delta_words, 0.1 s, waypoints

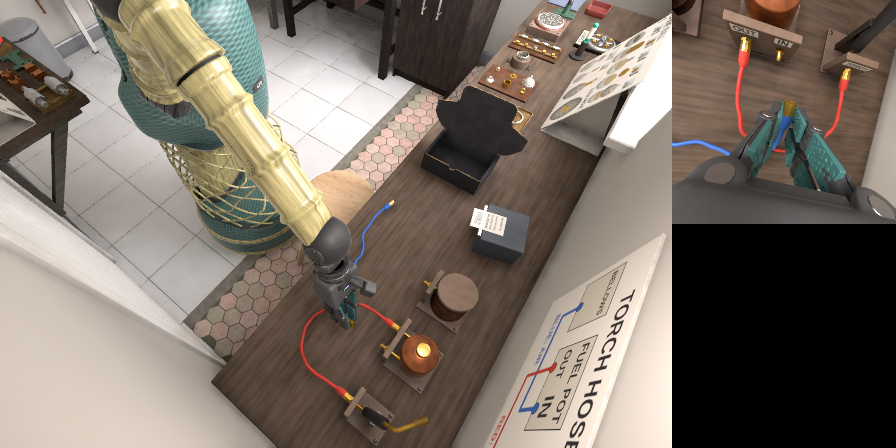R 4 772 226, 12 95 -29, -68 -13 -72, 15. Base. Camera 889, -1 86 51, 100 2 0

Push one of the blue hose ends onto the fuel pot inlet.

R right 35 down 41 near 12 tipaway 3 ccw 2 tipleft 12 close 15 B500500500
